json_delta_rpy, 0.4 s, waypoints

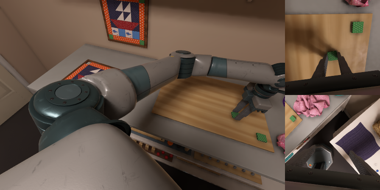R 452 -367 274, 0 0 -100, -32 -95 0, 128. L 687 29 27, 0 0 -100, -78 -62 0, 34. Base. Head 52 50. Camera 103 59 581, 39 51 -77, 79 -61 0

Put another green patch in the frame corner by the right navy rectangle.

{"right": {"position": {"x": 0.1, "y": -0.2, "z": -0.1}}, "left": {"position": {"x": -2.4, "y": 3.7, "z": 17.9}, "grip": 0.21}, "head": {"pan": -0.1, "tilt": 0.0}}
